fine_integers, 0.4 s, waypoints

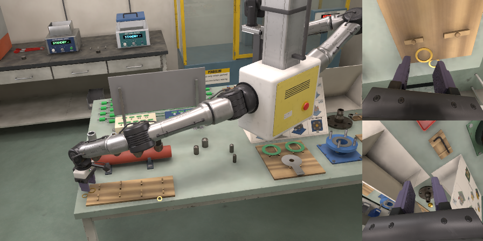R 299 -420 310, 0 0 -100, 52 -85 0, 34. L 416 734 42, 0 0 -100, -61 79 0, 44. Base. Camera -836 1116 1045, 70 -51 -50, -61 -79 -6
29912,-41994,31037,-30213,-8556,-5,3365,41591,73358,4192,10061,-29730,57,4409,0,0,0

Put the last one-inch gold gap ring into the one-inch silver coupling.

29911,-41988,31035,-30200,-8550,-27,3365,41677,73355,2175,10062,-29744,45,4409,-6,0,1
